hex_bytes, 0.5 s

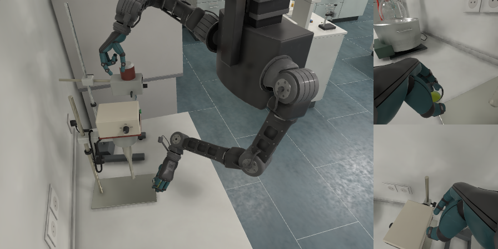R -267 533 947, 23 89 -40, -97 19 -12, 18, tips 15 24 124, 15 69 125, 7 44 74, -10 40 66. L -150 1033 819, -50 87 -3, 3 5 100, 31, tips 15 -22 124, 21 -66 125, 4 -71 125, -12 -68 121. Base. Camera 1138, -1 64 76, 100 1 0

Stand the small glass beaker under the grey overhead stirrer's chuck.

800800800800800800D11800800800800800800800800800800800800800800800800800800D4C8008008008008008008008008008008008007364507FE
